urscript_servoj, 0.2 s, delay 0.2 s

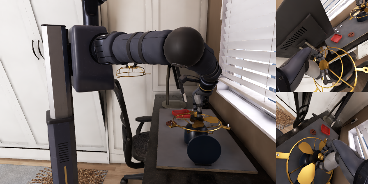R joints 100 79 -117 114 109 -42 -42, 465 -291 158, 0 -1 -100, 44 90 -1, 21, tips 15 22 124, 15 73 126, 7 44 74, -10 40 66, -21 39 60. L joints 90 99 -72 135 97 -66 9, 404 321 326, 0 0 -100, -87 49 0, 33, tips 15 -23 124, 23 -71 126, 7 -72 125, -10 -43 56, -22 -42 51. Torso joints 713. Base. Camera -117 -932 454, 41 89 -23, 91 -42 -2
servoj([1.7509, 1.3794, -2.0419, 1.9916, 1.8951, -0.7365, -0.7343]) # right
rq_move(199) # right
set_thumb([0.015, 0.022, 0.124]) # right
set_index([0.015, 0.073, 0.126]) # right
set_middle([0.007, 0.044, 0.074]) # right
set_ring([-0.010, 0.040, 0.066]) # right
set_little([-0.021, 0.039, 0.060]) # right
servoj([1.5767, 1.7213, -1.2499, 2.3521, 1.6964, -1.1465, 0.1493]) # left
rq_move(167) # left
set_thumb([0.015, -0.023, 0.124]) # left
set_index([0.023, -0.071, 0.126]) # left
set_middle([0.007, -0.072, 0.125]) # left
set_ring([-0.010, -0.043, 0.056]) # left
set_little([-0.022, -0.042, 0.051]) # left
set_torso([0.713])
set_base([0.000, 0.000, 0.0000])

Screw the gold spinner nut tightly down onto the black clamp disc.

servoj([1.6535, 1.1638, -1.9262, 1.7118, 2.2307, -1.1952, -1.5694]) # right
rq_move(200) # right
set_thumb([0.016, 0.022, 0.124]) # right
set_index([0.015, 0.072, 0.126]) # right
set_middle([0.006, 0.043, 0.074]) # right
set_ring([-0.010, 0.040, 0.065]) # right
set_little([-0.021, 0.039, 0.059]) # right
servoj([1.5764, 1.7224, -1.2499, 2.3530, 1.6964, -1.1463, 0.1492]) # left
rq_move(207) # left
set_thumb([0.017, -0.040, 0.120]) # left
set_index([0.024, -0.062, 0.123]) # left
set_middle([0.005, -0.063, 0.122]) # left
set_little([-0.021, -0.042, 0.051]) # left
